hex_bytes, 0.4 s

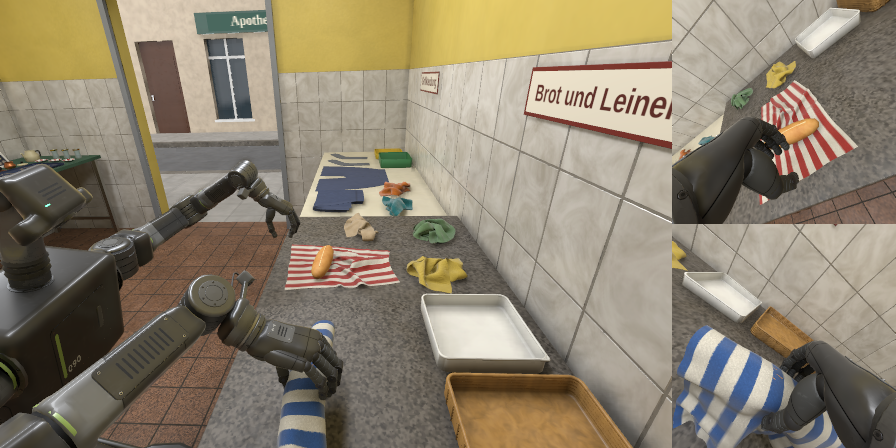R -48 462 399, 27 96 -2, 96 -27 -7, 61, tips 16 -4 124, 21 72 126, 4 72 125, -13 70 122, -28 68 109. L -185 461 964, 0 100 0, -100 0 -4, 35, tips 15 -22 124, 21 -72 125, 4 -72 125, -12 -72 122, -27 -75 109. Base. Camera 604, -1 41 91, 100 3 0

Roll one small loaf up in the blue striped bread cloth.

800800800800800800866800800800800800800800800800800800800800800800800800800800800800A16800800800800800800800800800800800800800800800800800800
